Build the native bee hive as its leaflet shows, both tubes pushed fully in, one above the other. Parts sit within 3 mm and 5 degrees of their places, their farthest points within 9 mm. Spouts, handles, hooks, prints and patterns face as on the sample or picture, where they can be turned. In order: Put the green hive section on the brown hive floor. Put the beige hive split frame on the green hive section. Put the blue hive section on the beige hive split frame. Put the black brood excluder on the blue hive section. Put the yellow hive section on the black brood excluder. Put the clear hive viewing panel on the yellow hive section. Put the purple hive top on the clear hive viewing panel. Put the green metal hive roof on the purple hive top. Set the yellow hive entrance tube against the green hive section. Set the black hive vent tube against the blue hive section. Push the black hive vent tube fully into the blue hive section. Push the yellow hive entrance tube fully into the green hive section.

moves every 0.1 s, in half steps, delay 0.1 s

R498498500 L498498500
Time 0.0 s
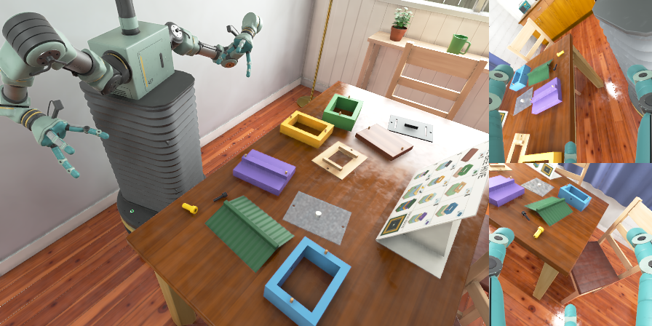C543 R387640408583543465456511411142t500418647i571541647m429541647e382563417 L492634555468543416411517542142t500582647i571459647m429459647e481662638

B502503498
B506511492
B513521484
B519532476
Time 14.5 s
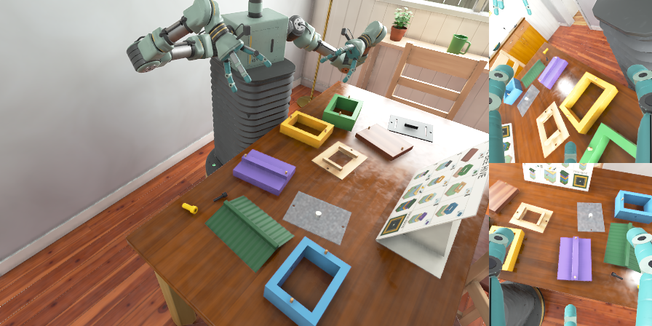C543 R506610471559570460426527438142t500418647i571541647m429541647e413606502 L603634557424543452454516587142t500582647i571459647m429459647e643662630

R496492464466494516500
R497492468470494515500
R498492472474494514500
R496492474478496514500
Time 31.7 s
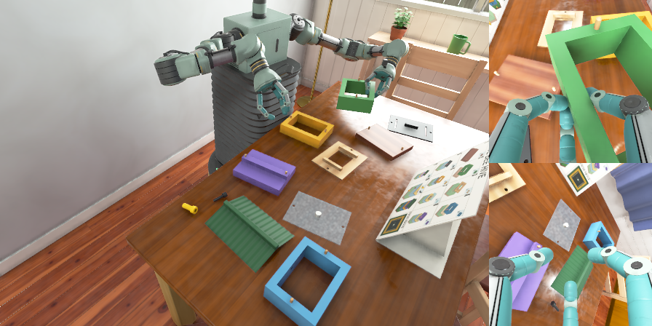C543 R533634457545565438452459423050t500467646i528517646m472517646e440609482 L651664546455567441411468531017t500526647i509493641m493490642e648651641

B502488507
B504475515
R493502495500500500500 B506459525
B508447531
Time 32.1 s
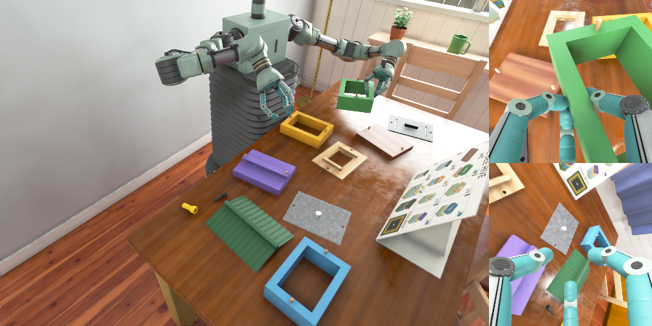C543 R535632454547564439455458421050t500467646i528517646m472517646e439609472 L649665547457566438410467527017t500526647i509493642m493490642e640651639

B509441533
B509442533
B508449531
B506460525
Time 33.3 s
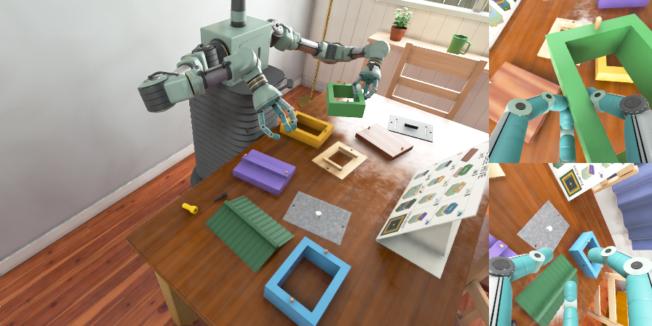C543 R534633432554564446465458416050t500467646i528517646m472517646e437609440 L635664538465567434407467516017t500526647i509493641m493490642e617651630

hold
L499496504
L499496504
hold
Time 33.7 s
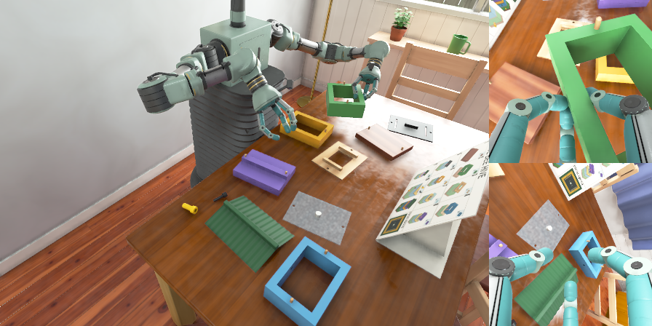C543 R534633432554564446465458416050t500467646i528517646m472517646e437609440 L635664539465567434407467516017t500526647i509493641m493490642e616651630

hold
L511500494500494502500
L526504486501486504500
L547510476501474506500
L564514468501462506500
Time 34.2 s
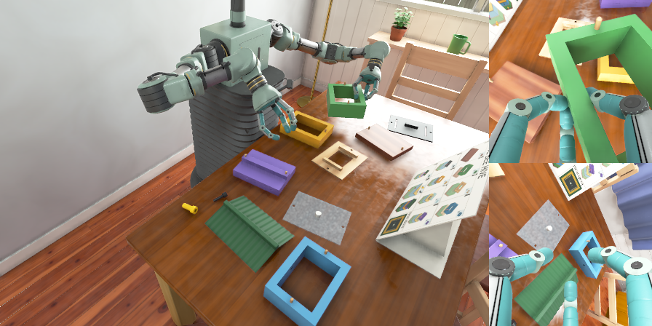C543 R534633432554564446465458416050t500467646i528517646m472517646e437609440 L638665537468567432406466511017t500526647i509493641m493490642e617651629

L575518462501454506500
L580520457501452506500
L582522456499450506500
L582522456499450506500
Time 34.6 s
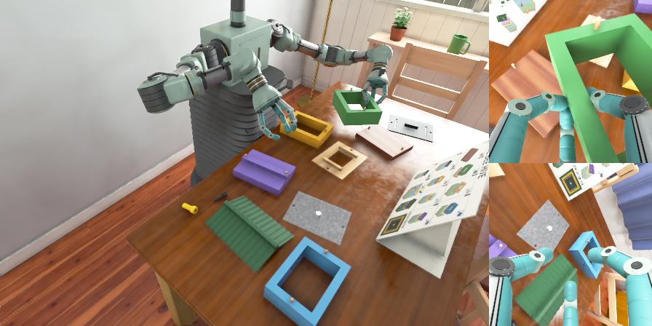C543 R534633432554564446465458416050t500467646i528517646m472517646e437609440 L652669530485566427408464487017t500526647i509493641m493490642e617654623

L584522456499448506500e497522444
L582522456499450506500
L580522457497450507500
L576524457497452507500
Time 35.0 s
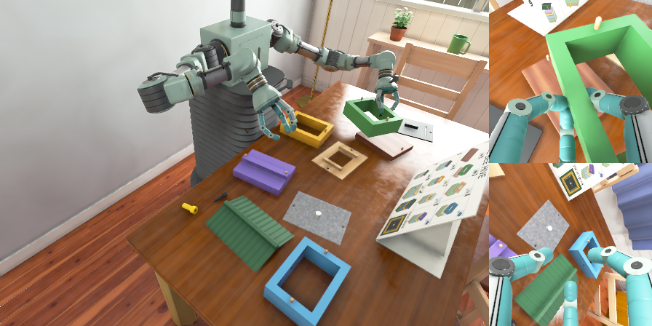C543 R534633432554564446465458416050t500467646i528517646m472517646e437609440 L664673523501566425414462465017t500526647i509493641m493490642e617657615

L563528466497460505500t501476487i494516492m494513499
L547528474497470505500
L528520485
L511508494498492502500
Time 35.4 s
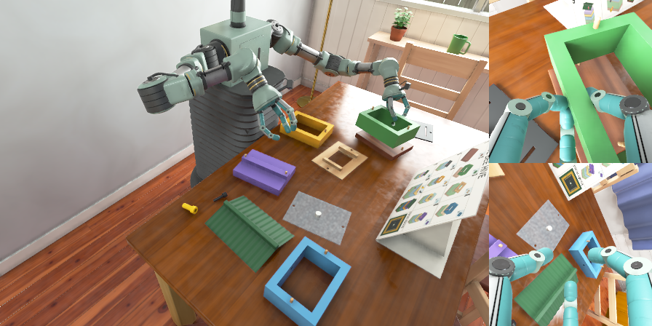C543 R534633432554564446465458416050t500467646i528517646m472517646e437609440 L675678518515565426425459449017t500526646i509493641m493491642e616658608

hold
hold
hold
L498494502498500500500
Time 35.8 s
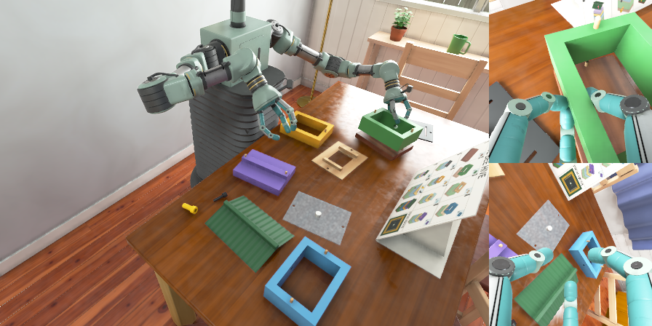C543 R534633432554564446465458416050t500467646i528517646m472517646e437609440 L676679517517565426425459447017t500526646i509493641m493491642e616658607

L498496502
L498500502500502500500
L500502502502504500500
L500506502504506499500
L502506502504506499500
L500508502502506500500
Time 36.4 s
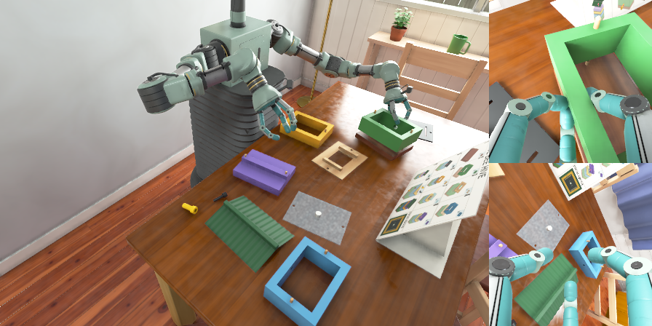C543 R534633432554564446465458416050t500467646i528517646m472517646e437609440 L676681517516566427424461448017t500526646i508493641m493491642e616658607

L500508502
L498510502
L496510503
L496510503
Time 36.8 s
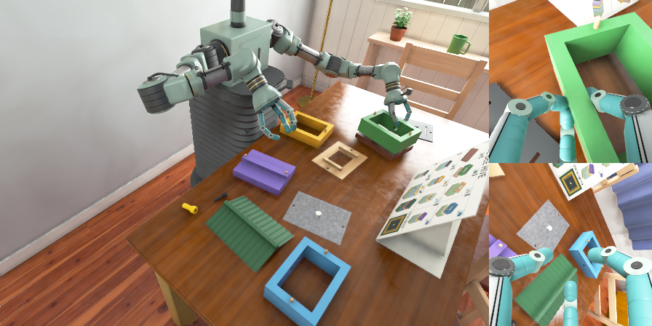C543 R534633432554564446465458416050t500467646i528517646m472517646e437609440 L677683517515567427423462449016t500526646i508493641m492491642e616658606

L496510503
L496510501
L496512501
L496512501
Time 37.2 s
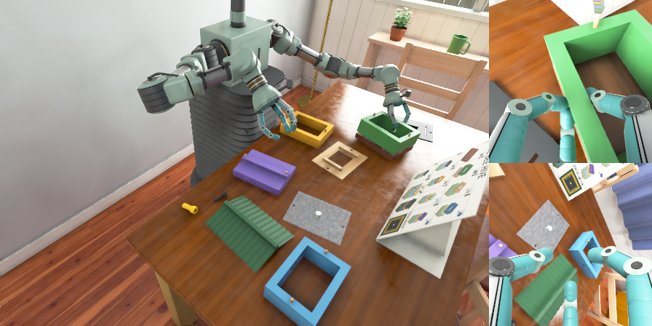C543 R534633432554564446465458416050t500467646i528517646m472517646e437609440 L676685517515567427423462449016t500526646i508493641m492491642e615659606

L498510502
hold
L498504502
L498504502
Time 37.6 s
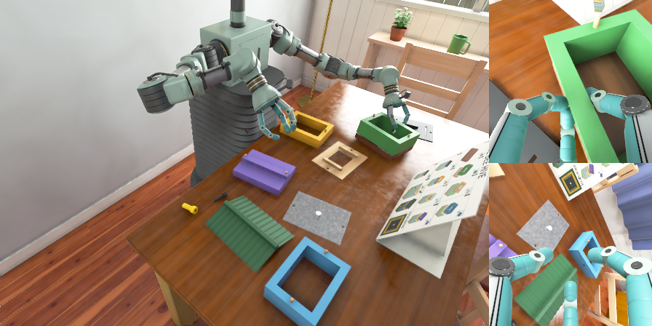C543 R533633432554564446465458416050t500467646i528517646m472517646e437609440 L676686517515567427423462449016t500526646i508493641m492491642e615659606

hold
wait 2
L498504502502500498500t501475488i495516493m494511500
L498504500503500495500
hold
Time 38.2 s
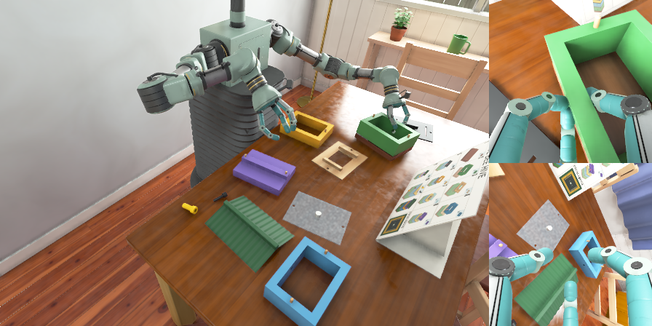C543 R534633432554564446465458416050t500467646i528517646m472517646e437609440 L676686517515567427422462450016t500526646i508494641m492491642e615660606

L498504502502500498500
L498504502
hold
hold
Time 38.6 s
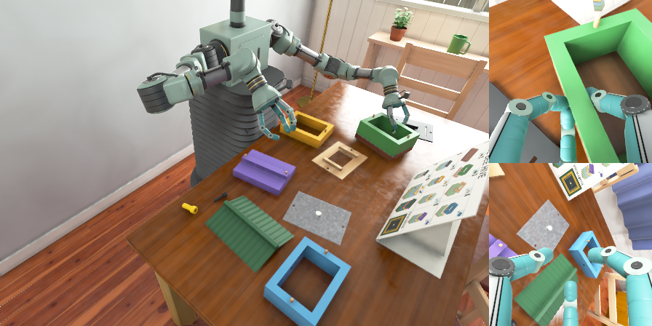C543 R534633432554564446465458416050t500467646i528517646m472517646e437609440 L676686516516567427421464449016t500526646i508494641m492491642e615660606

L501506504502500498500t501482492i496510495m497506500
Lt500495498i499503499m499502500
L501504506t500501500i501500500m499500500
Lt500502500i502499500m497499500
L503502508t500502500i503497501m496498501
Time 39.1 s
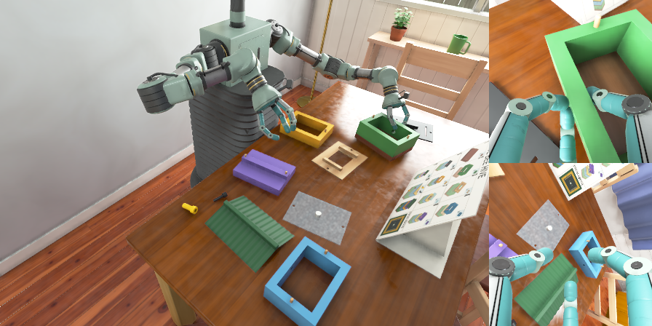C543 R534633432554564446465458416050t500467646i528517646m472517646e437609440 L676686517517567428421465449019t500529647i509494641m493491642e615660606

L501498508t500503500i506496501m493497502
L497490509t500513500i518490504m480491504
L491476509t500514499i519490504m480492503
L486458514t500510499i517492503m483493502e504492510
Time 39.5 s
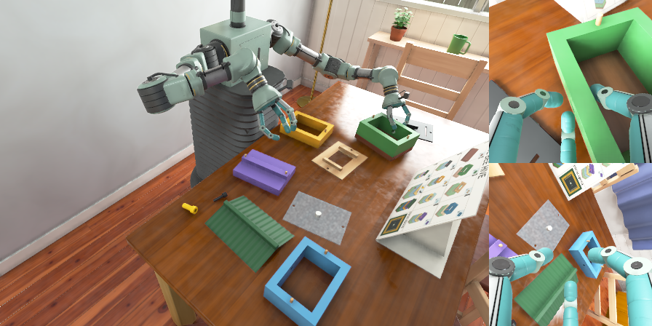C543 R534633432554564446465458416050t500467646i528517646m472517646e437609440 L676686518517567428421465449048t500541647i523486645m477484645e615660607

L483436521t500499500i510495502m491497501
L479410532502500502500t500495501m495498501
L467392532507498503500
L436404506519498505500
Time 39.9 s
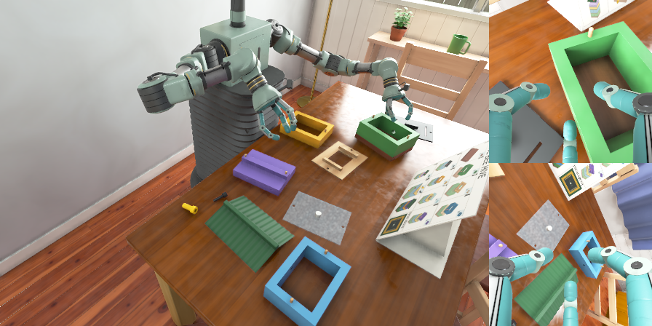C543 R534633432554564446465458416050t500467646i528517646m472517646e437609440 L673674521517568429422466448060t500539647i532481647m468481647e617656612

L408432472529498505500t500499500i501500500m499500500
L385464439538498508500e516452439
L376482423540498508500
L373492415542498507500e511440403
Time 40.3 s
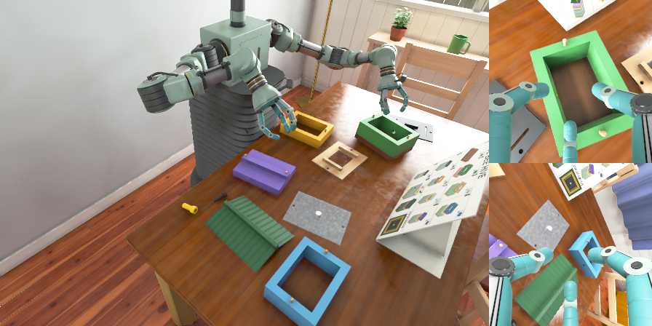C543 R534633432554564446465458416050t500467646i528517646m472517646e437609440 L658666515515580442423472442061t500539647i533481647m467481647e620648607

L373498415542498507500e508424397
L373506417542498507500e500422387
L376516419542498509500e488426376
L380536422542498509500e475442370
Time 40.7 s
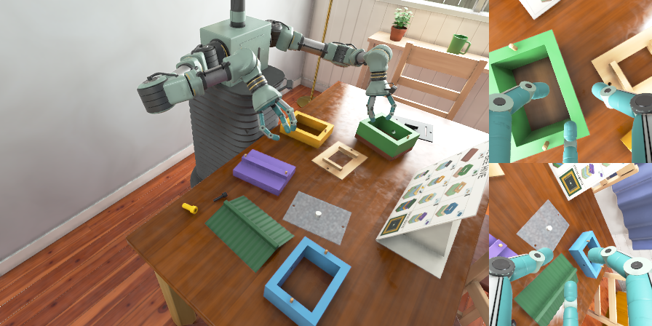C543 R534633432554564446465458416050t500467646i528517646m472517646e437609440 L635668500511593465425484436061t500539647i533481647m467481647e620636590

L389554427542498507500
L402578435540498508500
L418592444537498506500e446494381
L441592461529498505500e451512407
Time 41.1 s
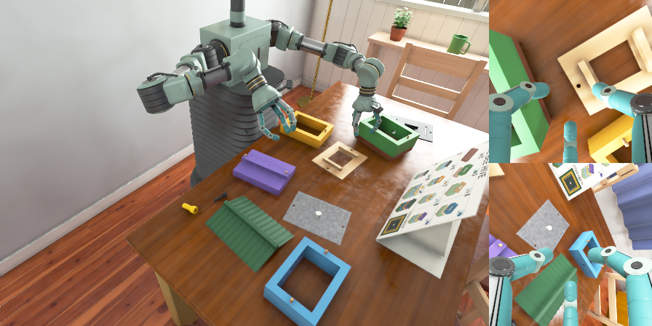C543 R533633431554564446465459416050t500467646i528517646m472517646e437609440 L620681490507599486426496433061t500539647i533481647m467481647e614632570

L464580475521498503500
L482552489
L491528497
hold
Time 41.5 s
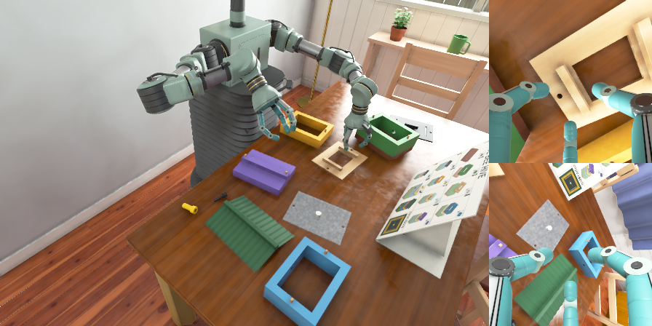C543 R534633431554564446465459416050t500467646i528517646m472517646e437609440 L616690488506600493427500432061t500539647i533481647m467481647e609634562

hold
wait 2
Lt500491500i493504500m507504500
Lt500496499i496502499m504502499
Lt500489497i487507496m513508496
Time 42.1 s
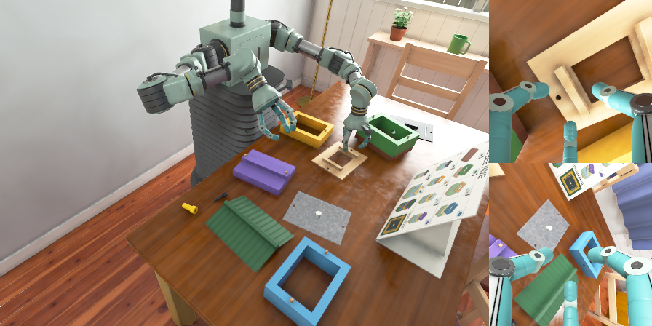C543 R533633432554564446465459416050t500467646i528517646m472517646e437609440 L616690487507600493427500432054t500534647i530483647m469482647e609634562

Lt500495500i496502500m504502500
Lt500497501m502501501
Lt500502501
Lt500491497i488507496m512507496
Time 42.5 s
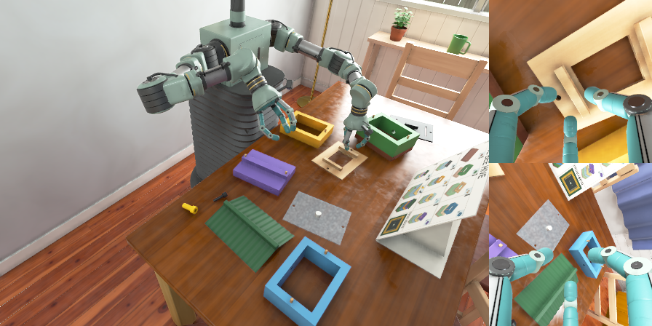C543 R533633432554564446465459416050t500467646i528517646m472517646e437609440 L616690487506600493427500432043t500529647i525485646m475485646e609634562

Lt500498500i499501500m502501500
Lt500494499i494504498m506504498
Lt500504502i505497502m495497502
L501502504t500503501
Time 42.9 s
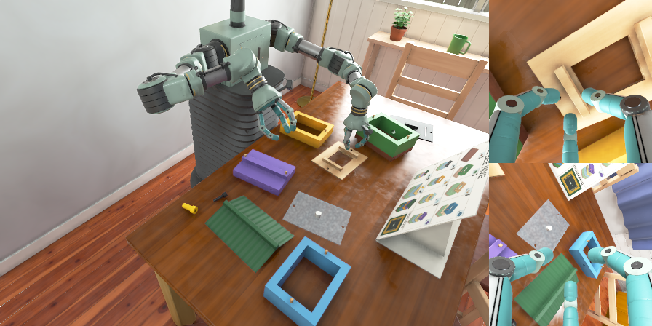C543 R534633432554564446465459416050t500467646i528517646m472517646e437609440 L616690487506600493427500432033t500525646i521488645m479488645e609634562

L501514504500500502500m496498502
L501524504
L501530504
L501530504
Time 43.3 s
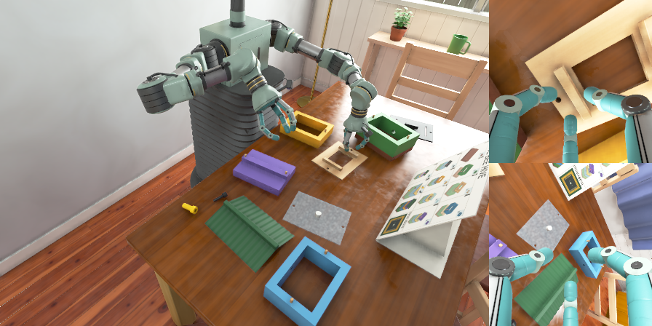C543 R534633432554564446465459416050t500467646i528517646m472517646e437609440 L617693488506600493427500432039t500528647i524486646m476486647e609636562

L500528502500502500500
L500520502
L498512502
hold
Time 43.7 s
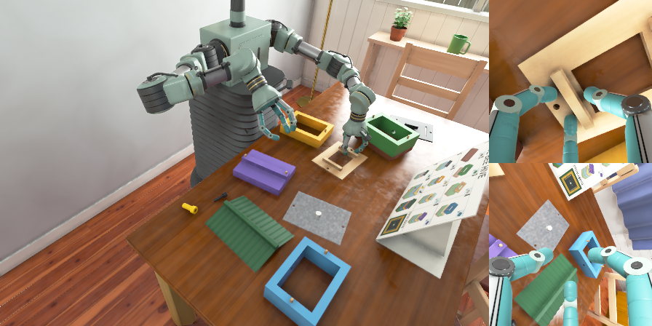C543 R533633432554564446465459416050t500467646i528517646m472517646e437609440 L617697488505600494426500432039t500528647i524486646m476486647e608638562

hold
hold
Lt500496500i497502500m503502500
Lt500488500i490506500m510506500
Lt500488500
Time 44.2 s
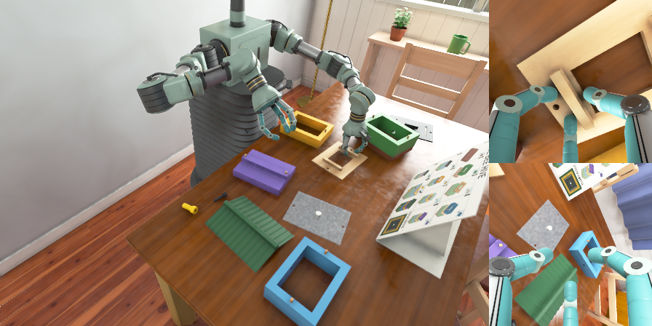C543 R533633432554564446465459416050t500467646i528517646m472517646e437609440 L617697488505600494426500432032t500523647i521488646m479488646e608638562

Lt500497500i498501500m502501500
Lt500495497i493504496m507504496
Lt500487493i484509491m515509491
Lt500480490i476514485m523514485
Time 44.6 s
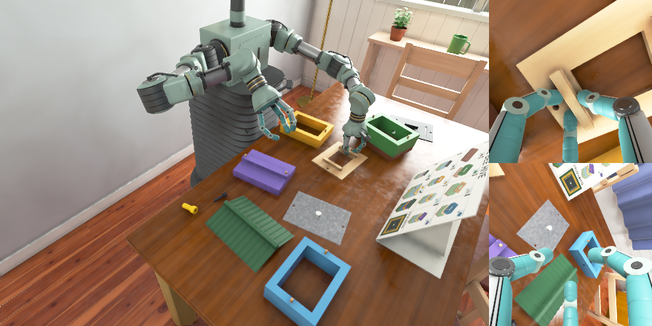C543 R534633431554565446465459416050t500467646i528517646m472517646e437609440 L617698488505600494426500432014t500517645i511492644m489492644e608639562

Lt500481490i481513487m520513487
L501496504t500481490i487513490m515513490
Lt500480490m512514491
Li490514491m511514491
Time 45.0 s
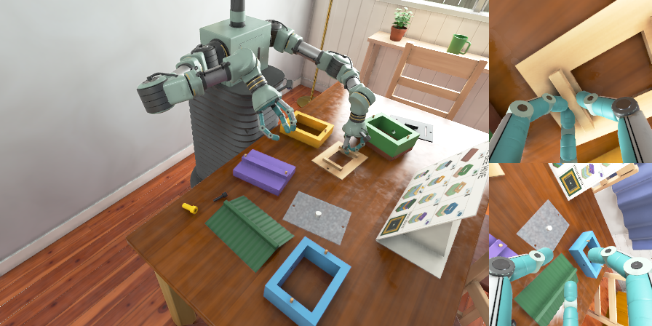C543 R534633432554564446465459416050t500467646i528517646m472517646e437609440 L617698488505600493426499432009t500516646i507492643m493492643e608639562

hold
hold
Lt500482490i485512489m515512489
hold
hold
L501496504
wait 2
L499486504
L499472504
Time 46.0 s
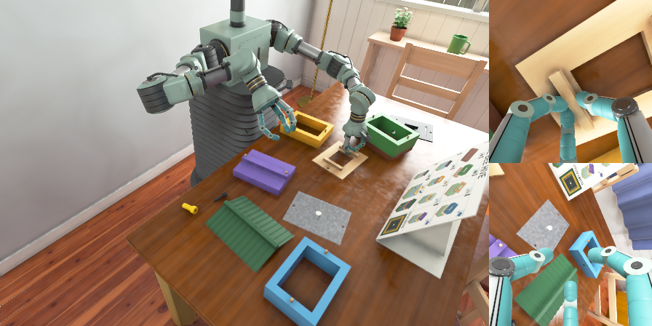C543 R534633432554564446465459416050t500467646i528517646m472517646e437609440 L617697488505600493426499432009t500516646i507492643m494492643e608638562

L498448502
L498426502
L498402502
L500388502
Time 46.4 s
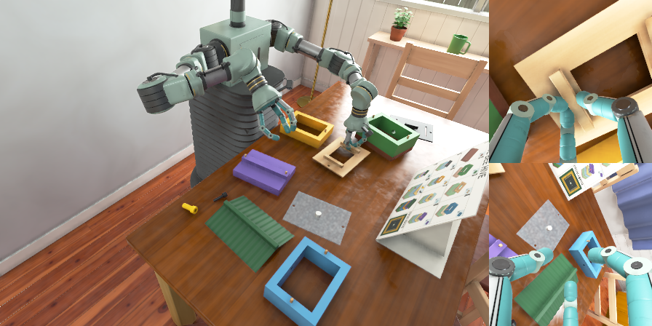C543 R534633431554564446465459416050t500467646i528517646m472517646e437609440 L617688488506600494426500432009t500516646i506492643m494492643e610632562

L499394504
L501414504
L499446504e496476490
Le497490492
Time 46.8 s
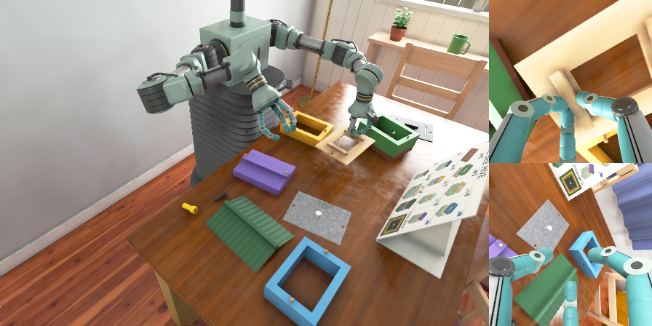C543 R533633432554564446465459416050t500467646i528517646m472517646e437609440 L617674488506600494426500432009t500516646i506492643m494492643e610622562

hold
hold
hold
hold
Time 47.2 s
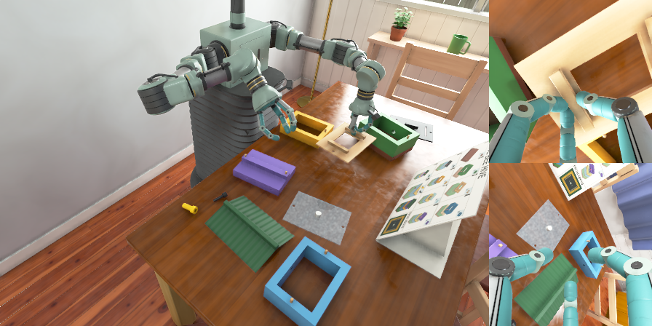C543 R534633431554564446465458416050t500467646i528517646m472517646e437610440 L617673488506600494426500432009t500516646i506492643m494492643e610622562

L508494509500492500500
L515490518498484502500
L527486528498470502500
L534484535498460502500
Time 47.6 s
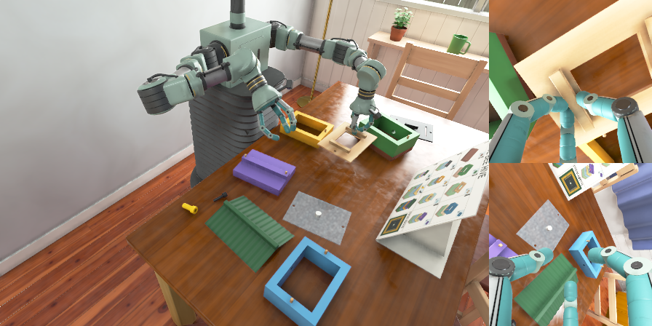C543 R533633431554564446465459416050t500467646i528517646m472517646e437610440 L619672490506600494431499427009t500516646i506492643m494492643e611622563

L539482538498454502500
L541482540498450502500
L543482542496448501500
L543482542496448501500t500481490m513513489
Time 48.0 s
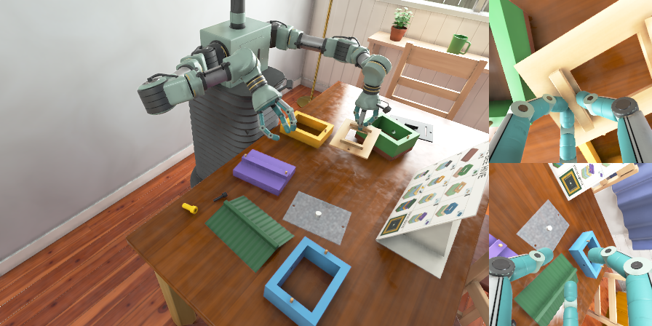C543 R534633432554564446465459416050t500467646i528517646m472517646e437610440 L626669496506600494456498410009t500516646i506492643m494492643e614621568

L543484542496448501500
L543484542496450501500
L543484542496448501500
L541486542496448501500
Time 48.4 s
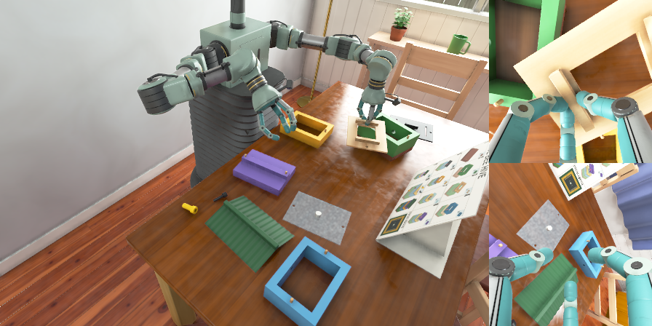C543 R534633432554564446465459416050t500467646i528517646m472517646e437610440 L632667501507600494479496402009t500516646i506492643m494492643e616621574

L543488544498448500500
L543488544498448500500
L543490544496448501500
L543492542496448501500
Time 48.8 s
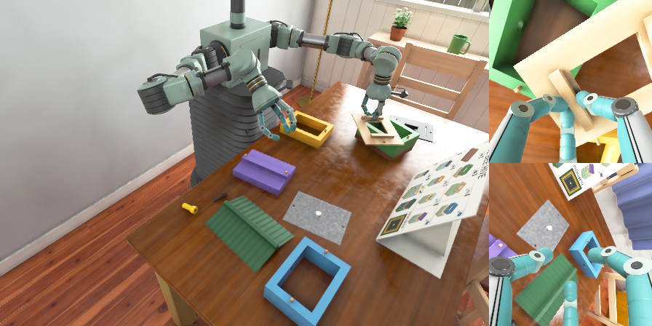C543 R534633432554564446465459416050t500467646i528517646m472517646e437610440 L639666508508600496508495400009t500516646i506492643m494492643e618620578

L543496542496450501500
L543498542498450498500e505490521
L543500542498450498500
L541502542498452498500
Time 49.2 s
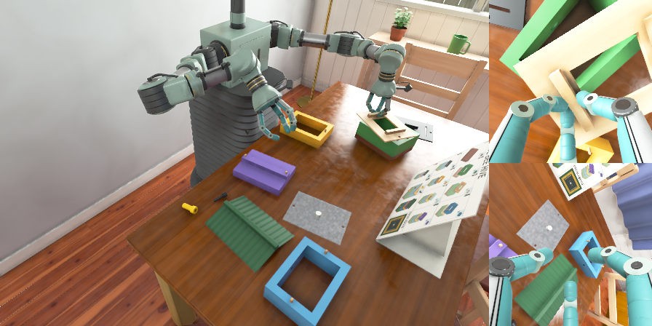C543 R534633432554564446465459416050t500467646i528517646m472517646e437610440 L646666514510599497535493407009t500516646i506492643m494492643e620620583

L534510537496458499500
L527516530496468499500
L517514520498480498500
Li487513489
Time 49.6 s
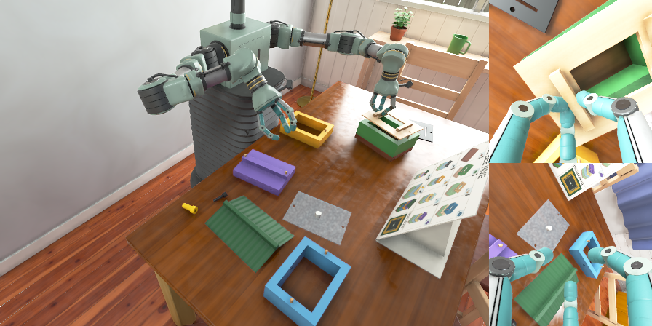C543 R534633432554564446465458416050t500467646i528517646m472517646e437610440 L651668519511599497553492416009t500516646i506492643m494492643e621621586

L503500506
hold
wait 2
L498500502
L498504502
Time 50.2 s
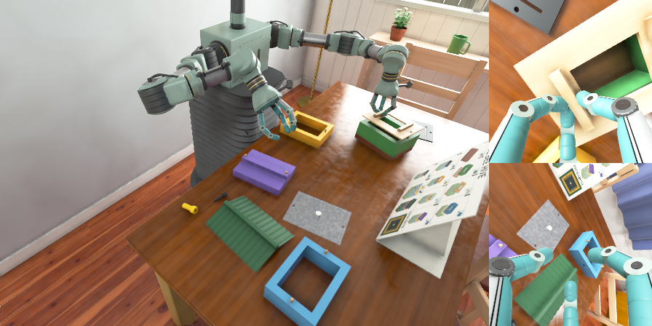C543 R534633432554564446465458416050t500467646i528517646m472517646e437610440 L652669519511599497554492416009t500516646i506492643m494492643e621622586

L499508504498500500500
L499510504
L499510504
L498512502
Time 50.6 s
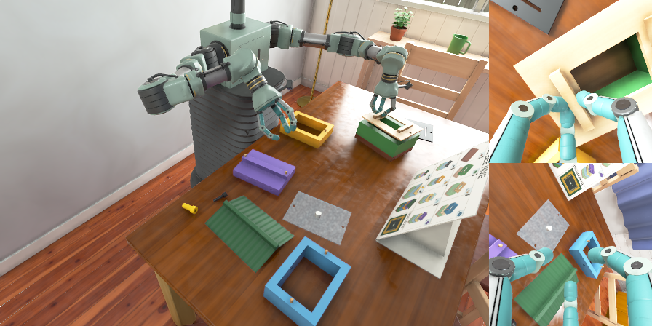C543 R534633432554564446465458416050t500467646i528517646m472517646e437610440 L652671520511599497554491416009t500516646i506492643m494492643e621623587

L498512502
L498512502t500481489m512514489
L498512502
L498512502
